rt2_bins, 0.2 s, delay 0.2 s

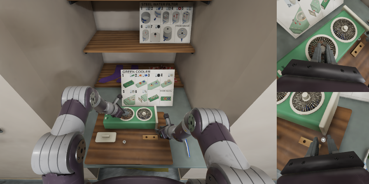R 445 -138 71, 54 31 -78, 50 -87 0, 30. L 552 85 115, 41 -51 -76, -79 -61 -1, 16. Base. Camera 20 -1 817, 72 0 -69, 0 -100 0

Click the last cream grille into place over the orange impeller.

0 129 128 127 128 128 128 172 128 128 134 128 128 128 255 128 128 128
